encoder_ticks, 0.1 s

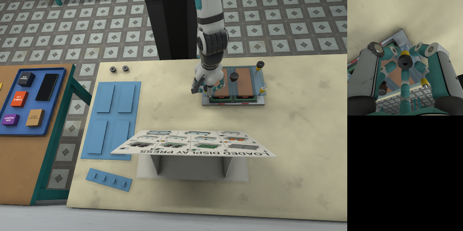R joints -20 38 110 1 32 -166, 528 170 83, 0 1 -100, -100 -8 0, 38, tips 0 -27 147, 26 -9 146, 16 22 146, -15 22 146, -26 -8 147. Torso joints 780. Base. Camera 930 109 739, -39 -10 -92, -3 99 -10
1825,2486,3297,2060,2407,161,38,0,-27,147,26,-9,146,16,22,146,-15,22,146,-26,-8,147,780,0,0,2048

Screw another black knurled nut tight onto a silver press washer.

1825,2485,3298,2060,2406,160,38,0,-26,147,26,-9,146,16,22,146,-15,22,146,-25,-8,146,780,0,0,2048
